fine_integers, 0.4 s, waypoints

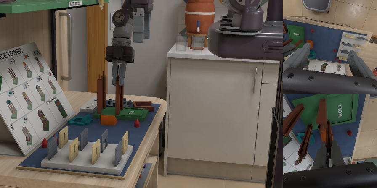R 453 52 143, -1 35 -94, -100 -4 -1, 13. L 337 240 328, 0 0 -100, 0 100 0, 94. Base. Camera 112 1452 467, 18 -95 -25, -98 -19 2
45331,5208,14327,-20683,19907,3618,1309,33722,24042,32811,-2,-31396,16,9400,0,0,0

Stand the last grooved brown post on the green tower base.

45484,5200,14349,-20687,19914,3623,3209,33732,24027,32809,-2,-31395,15,9400,0,1,-1
